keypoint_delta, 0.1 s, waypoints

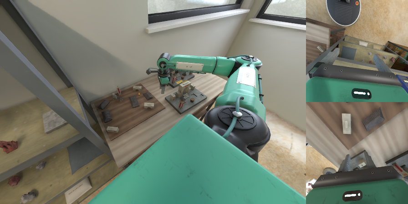R 64 481 546, 0 100 0, -16 0 99, 44. L -383 256 -65, 0 100 0, -75 0 -66, 110. Base. Head -41 48. Camera 1478, 0 75 67, 100 0 0

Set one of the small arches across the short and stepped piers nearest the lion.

R415556462485500499513500501 L500500499500500501500500501 B500500500 E501500
